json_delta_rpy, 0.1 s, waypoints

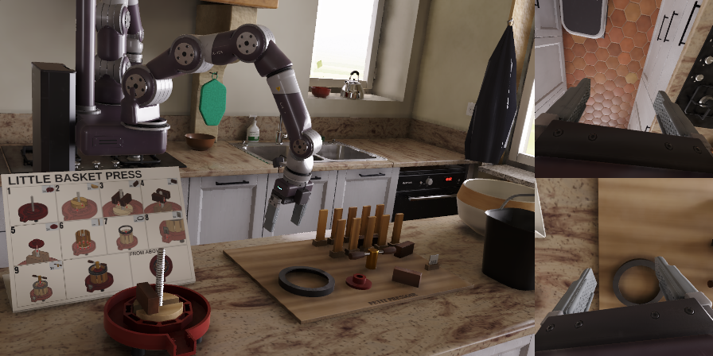R 345 -476 155, -5 20 -98, 97 24 0, 88. L 191 415 352, 0 0 -100, 0 100 0, 94. Base. Camera -380 -1597 623, 49 83 -26, 87 -49 10

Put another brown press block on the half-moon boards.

{"right": {"position": {"x": -2.1, "y": 0.0, "z": 0.7}, "rotation": {"roll": -0.2, "pitch": 0.2, "yaw": -0.2}}, "left": {"position": {"x": -2.5, "y": 0.0, "z": 0.4}}, "base": {"forward": 50.8, "left": -2.1, "turn_left": 0.2}}
